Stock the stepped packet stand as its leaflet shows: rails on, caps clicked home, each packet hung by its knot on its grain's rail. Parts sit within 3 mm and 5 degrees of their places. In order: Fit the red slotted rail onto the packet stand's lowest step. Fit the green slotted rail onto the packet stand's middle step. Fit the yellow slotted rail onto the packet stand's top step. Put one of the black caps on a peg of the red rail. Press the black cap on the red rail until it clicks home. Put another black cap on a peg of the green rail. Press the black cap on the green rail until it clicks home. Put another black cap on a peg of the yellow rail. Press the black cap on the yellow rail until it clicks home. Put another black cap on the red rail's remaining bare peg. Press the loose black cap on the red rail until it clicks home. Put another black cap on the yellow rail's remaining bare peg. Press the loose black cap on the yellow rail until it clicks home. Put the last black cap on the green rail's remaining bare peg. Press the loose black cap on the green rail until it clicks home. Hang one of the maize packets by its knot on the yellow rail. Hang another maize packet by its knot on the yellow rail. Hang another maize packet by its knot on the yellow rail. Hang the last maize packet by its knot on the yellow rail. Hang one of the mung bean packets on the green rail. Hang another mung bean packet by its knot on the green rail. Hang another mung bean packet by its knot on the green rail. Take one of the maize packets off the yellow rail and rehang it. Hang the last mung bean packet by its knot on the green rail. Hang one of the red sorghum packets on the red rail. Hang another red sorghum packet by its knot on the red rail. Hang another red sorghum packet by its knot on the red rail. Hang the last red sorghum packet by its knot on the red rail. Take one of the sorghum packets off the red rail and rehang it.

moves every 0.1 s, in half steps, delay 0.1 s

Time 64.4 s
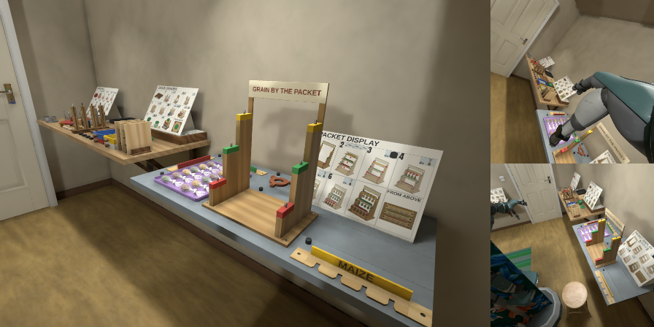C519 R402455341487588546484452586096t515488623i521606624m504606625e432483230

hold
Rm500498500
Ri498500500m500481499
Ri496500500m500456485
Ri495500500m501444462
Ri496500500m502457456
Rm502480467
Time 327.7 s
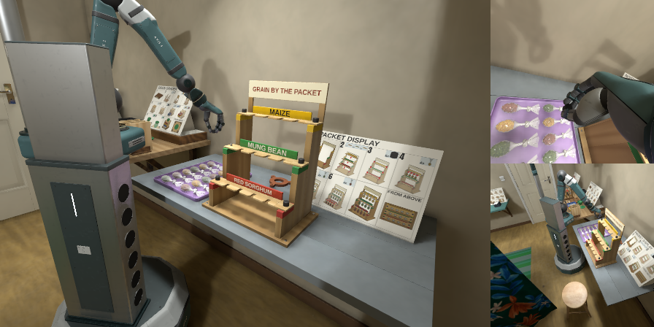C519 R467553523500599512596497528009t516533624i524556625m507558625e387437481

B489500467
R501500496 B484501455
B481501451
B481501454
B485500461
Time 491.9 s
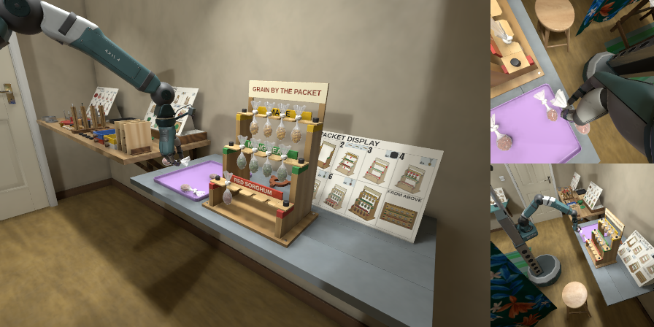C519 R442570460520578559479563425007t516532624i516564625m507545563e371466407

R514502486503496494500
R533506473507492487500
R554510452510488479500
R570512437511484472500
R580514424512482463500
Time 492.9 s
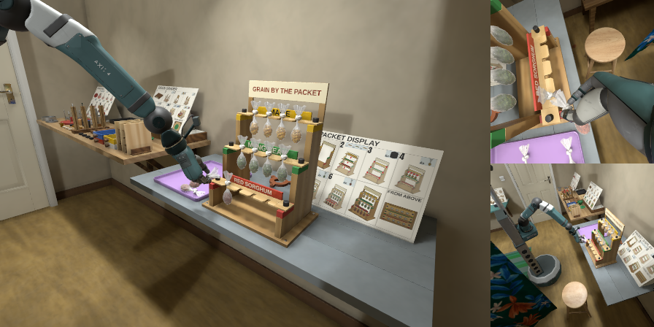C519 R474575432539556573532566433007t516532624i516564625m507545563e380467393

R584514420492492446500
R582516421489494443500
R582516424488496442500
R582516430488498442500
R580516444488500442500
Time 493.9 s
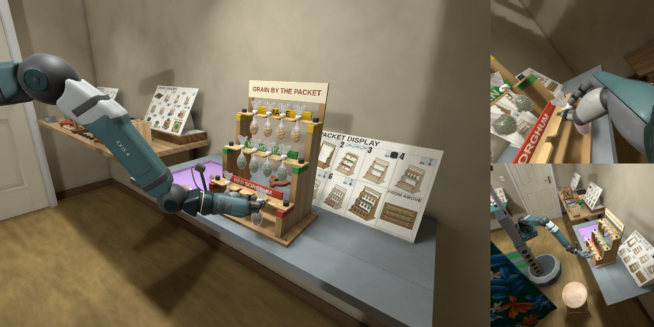C519 R512581404569521570571502429007t516532624i516564625m507545563e400503380

hold
hold
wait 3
R501500499
hold
Rt500508498
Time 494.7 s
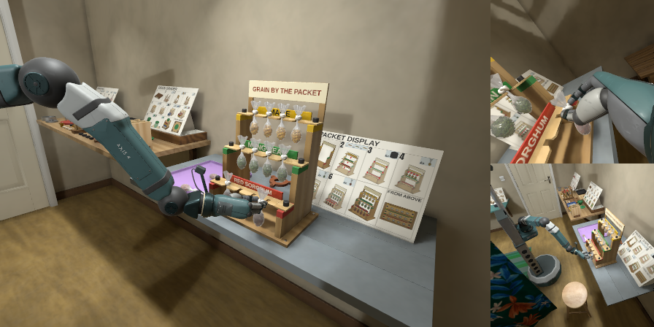C519 R513581403569520569571501429007t516532624i516564625m507545563e401504380

hold
hold
R506498509493498501500
R511496517489496503500
R515496524490496501500
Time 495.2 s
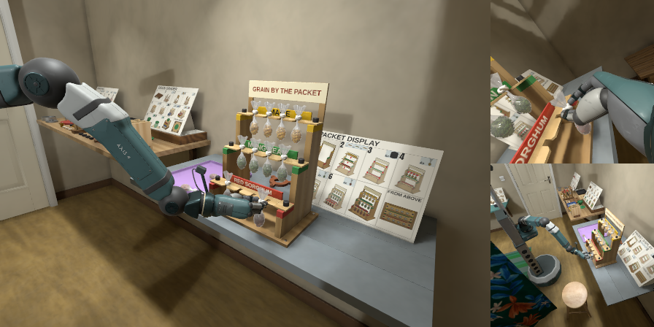C519 R513581404569522569571500430007t516532624i516564625m507545563e401504380

R520500526493496501500
R518502524499496501500
R515500521t501506498i501493498
R511502514500498500500t500502499i500498499
R508504509t500499500i500501500
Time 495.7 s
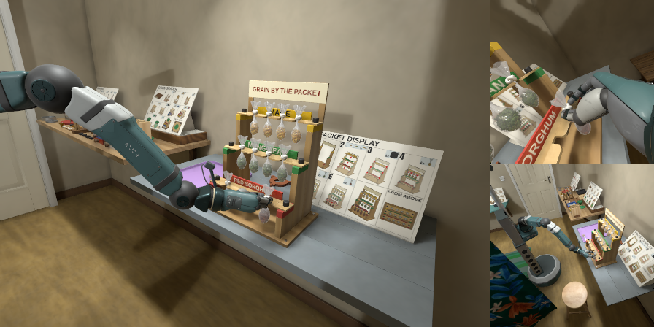C519 R518581410566526571573498432007t516532624i516564625m507545563e401508383

R504502504t500497500i500503500
Rt500495500i500505500
Rt500491500i500508500m500499505
Rt500493500i500505500m500498507
Rt500496500i500502500m500498508
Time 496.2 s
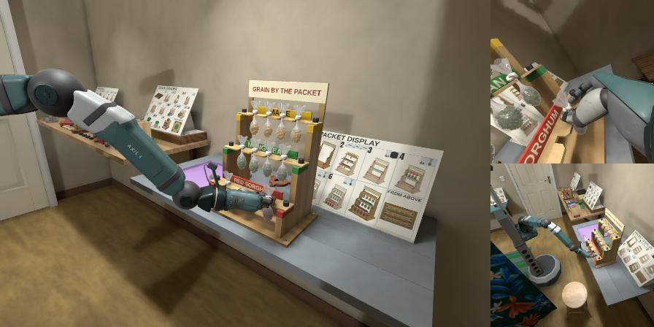C519 R519581412565526571574498433015t516526624i515569625m507544564e401509383

Rm499500506
Rm499501504
hold
Rm500500502
hold
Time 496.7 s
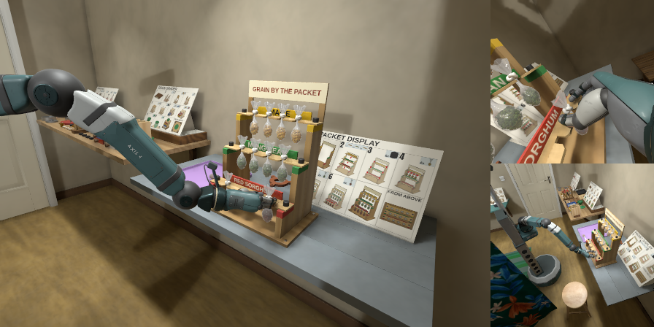C519 R519581412565526571574498433020t516522624i516571625m506543573e401509383

hold
R492498491
R479492479500502500500
R462486476500502508500
R444484483500502523500
R426486502501500538500
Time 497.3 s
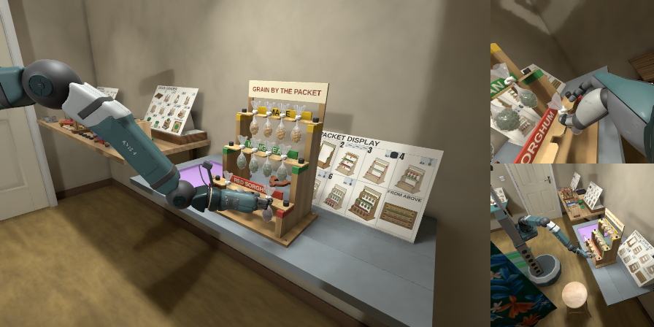C519 R515580408566528570573499432020t516522624i516571625m506543574e400503382

R415492525501498552500
R411500540500498559500t499500500
R411504549501498561500
R412508556500498559500
R415510562497498559500
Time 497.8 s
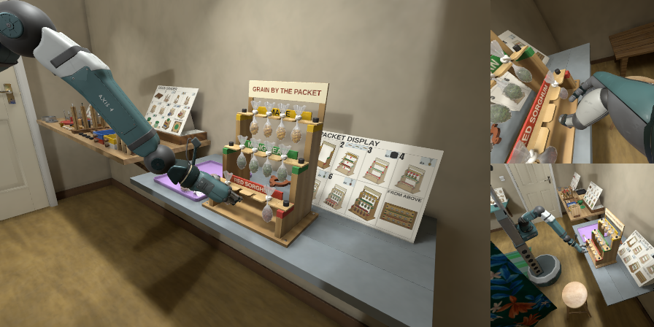C519 R492580414547553571566533432020t515522624i516571625m506543574e390478384

R418510565494500559500
R418508567493500558500
R415508570491502557500
R412508570488504554500
R409508567486506551500
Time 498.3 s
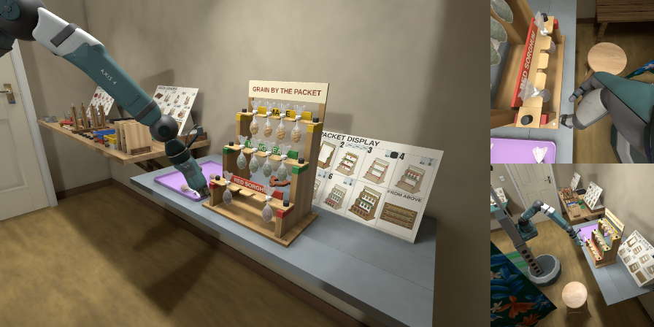C519 R468583431514572568540559430020t515522624i516571625m506543574e383471392

R408508566483508548500
R408510566479508547500
R406512565476508544500
R406510565473508541500
R406510565469506537500
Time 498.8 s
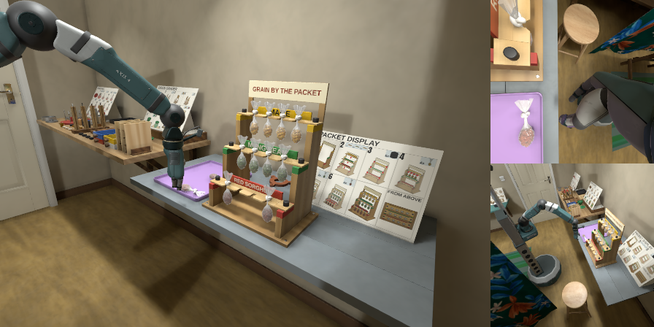C519 R442586448485581556507558419020t515522624i516571625m506543574e381476405

R409510562467506532500
R418508556466504528500
R435504542472502522500
R452502528480500514500
R472500514489500508500
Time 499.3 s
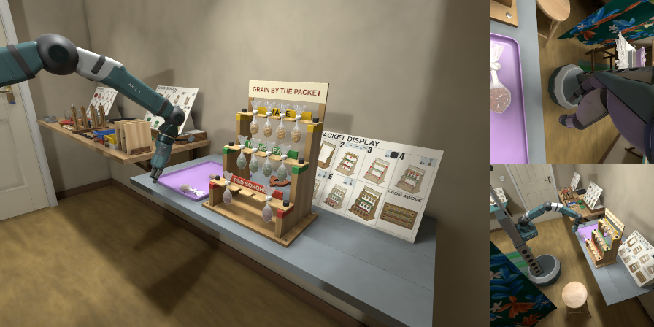C519 R419588463464587533489532406020t515522624i516571625m506543574e378489421

hold
R501500499499500501500
hold
hold
B503500498
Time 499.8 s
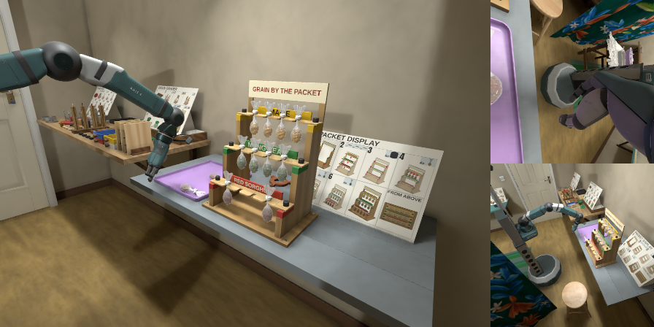C519 R415588464461588529488526404020t515522624i516571625m506543574e377492424

B511500494
B521500489
B532500483
B541499477
R501502501 B549499473
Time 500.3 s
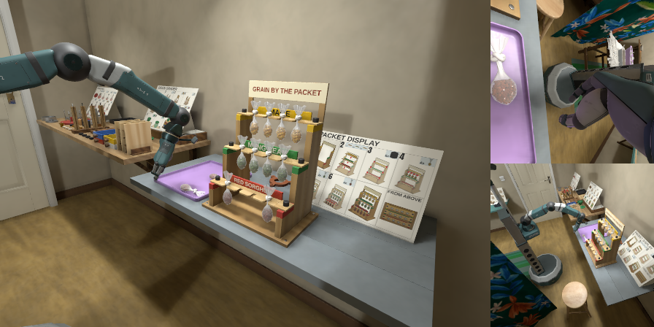C519 R421588469462588530486526405020t515522624i516571625m506543574e382492430

B556498471
B562498468
B565498467
B567498466
B567498465
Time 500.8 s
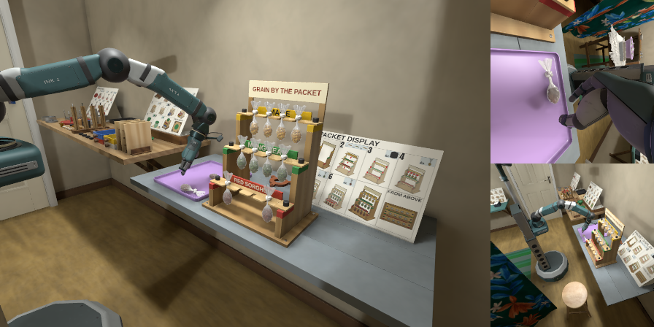C519 R445588485466588534475526407020t515522624i516571625m506543574e401492450

B565498467
B561498469
B555498471
B548499475
B540499480
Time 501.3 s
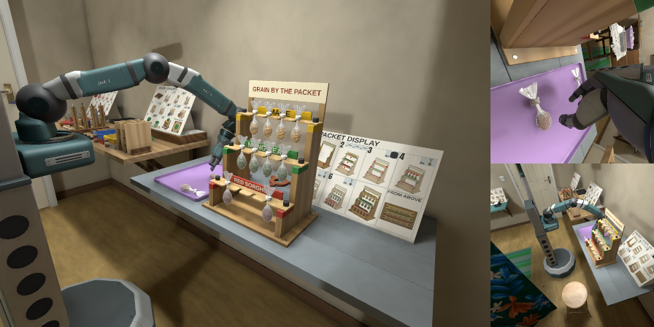C519 R473588499470588538463526411020t515522624i516571625m506543574e425492470

B531499484
B521499490
B510500496
R497498500
hold
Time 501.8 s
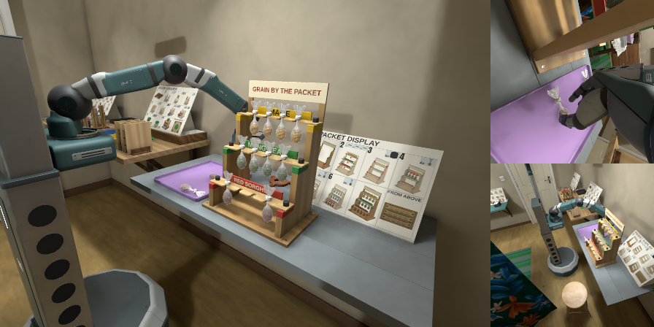C519 R486589505472588539458526413020t515522624i516571625m506543574e437492478

hold
hold
R499504493496504504500
R497508486490510507500
R497512480484516513500
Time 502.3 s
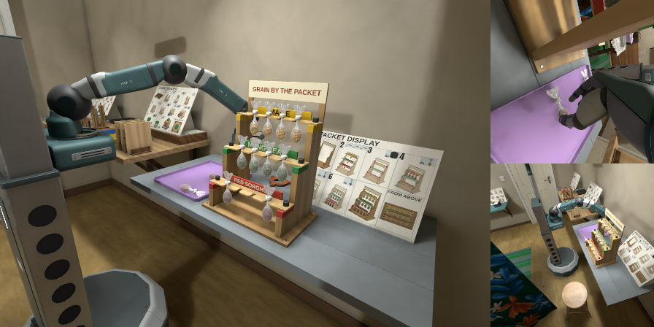C519 R485589504472588539457525413020t515522624i516571625m506543574e437493478

R494516477482518515500
R494514477483516514500
R496510482487512510500
R497504491493508504500
R499502499
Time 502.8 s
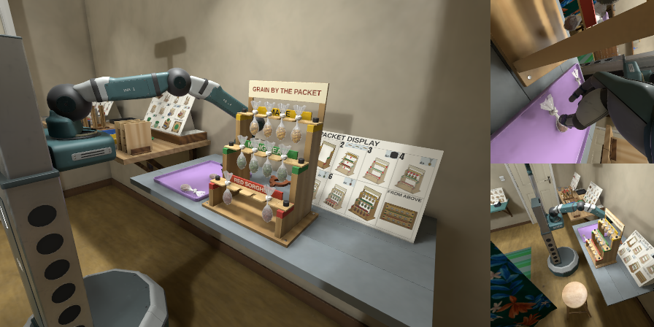C519 R484592498467589531443507418020t515522624i516571625m506543574e440503477

R499500501500500500500
hold
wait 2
R501500501
hold
hold
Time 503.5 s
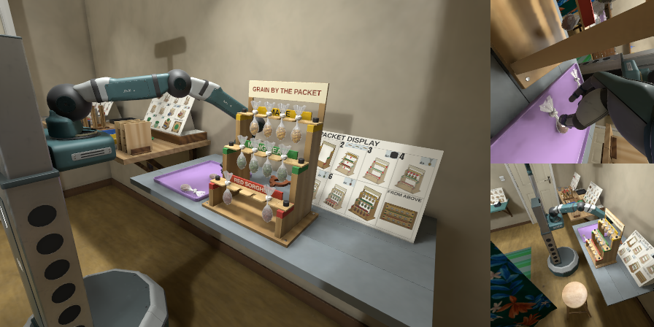C519 R484592498467589530442506419020t515522624i516571625m506543574e440504477

hold
R496514504t501503500i500498500
R491530508500498500500t501507499i501494499m500501498
R489544511499498499500t500502500i500498500m500501500
R487550510t500506499i500495499m500500498
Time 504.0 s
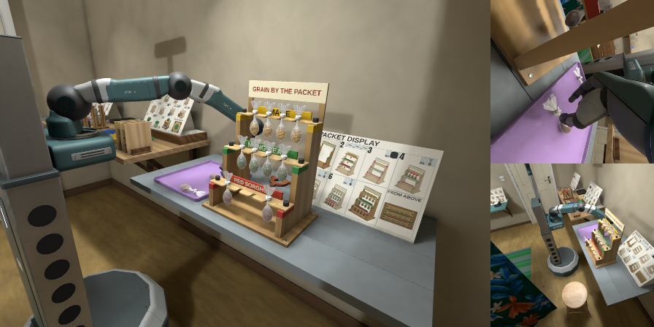C519 R483597499466590529443506418015t516526624i516568625m506544573e440506478

R489544508t500503500i499498500m500500501
R493530507500498500500i499497500m500500501
R496516504t500502501
Rt500503501i500497501
Ri500496500
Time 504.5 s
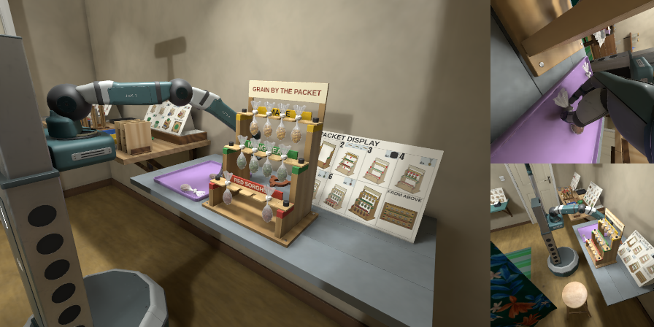C519 R481605501467590528444505417010t515530624i515566625m506544574e440511480

Rt500501500i500499500
Rt500504498i501496498
Rt500509497i501493498m500500497
R500496500t500510497i501492498
R501480499m500500497
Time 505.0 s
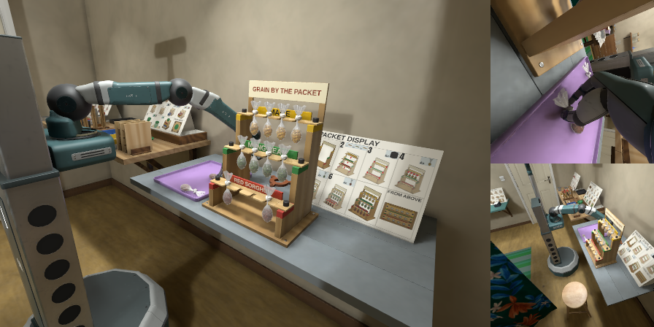C519 R481605501467590528444505417008t515531624i515564625m506544573e440511480

R506460500501500499500t501509498i501492498m500500497
R513442513511492489500m500500497
R522434528521484479500m500500497
R531440543530476468500
R538452550536468462500m500500497
